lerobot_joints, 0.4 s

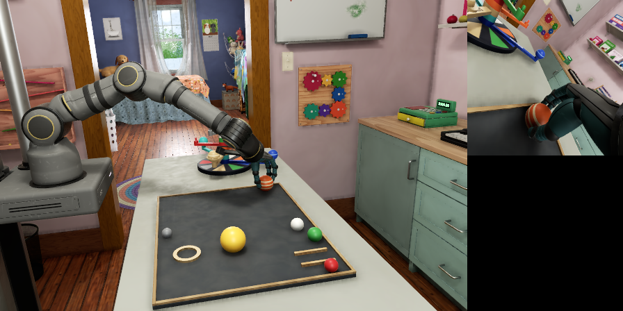R joints 1 62 -29 66 -96 -57 78, 640 -61 38, 11 8 -99, 76 64 14, 42, tips 13 11 105, 18 66 106, 3 65 106. Torso joints 558. Base. Camera 403 -1028 421, 14 95 -29, 99 -17 -5
{"j1.pos": 1.0, "j2.pos": 61.8, "j3.pos": -29.4, "j4.pos": 66.2, "j5.pos": -96.4, "j6.pos": -56.9, "j7.pos": 77.8, "grip.pos": 52, "thumb_x.pos": 12.7, "thumb_y.pos": 11.2, "thumb_z.pos": 105.0, "index_x.pos": 17.5, "index_y.pos": 65.9, "index_z.pos": 106.0, "middle_x.pos": 3.2, "middle_y.pos": 65.4, "middle_z.pos": 105.9, "t1.pos": 557.7, "forward.pos": 0.0, "left.pos": 0.0, "turn_left.pos": 0.0}

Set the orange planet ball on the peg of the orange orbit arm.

{"j1.pos": 0.4, "j2.pos": 60.6, "j3.pos": -29.8, "j4.pos": 66.8, "j5.pos": -96.9, "j6.pos": -57.2, "j7.pos": 78.6, "grip.pos": 31, "thumb_x.pos": 13.0, "thumb_y.pos": 28.8, "thumb_z.pos": 101.7, "index_x.pos": 17.5, "index_y.pos": 55.6, "index_z.pos": 104.0, "middle_x.pos": 3.6, "middle_y.pos": 58.2, "middle_z.pos": 103.7, "t1.pos": 557.7, "forward.pos": -0.2, "left.pos": 0.1, "turn_left.pos": 0.0}
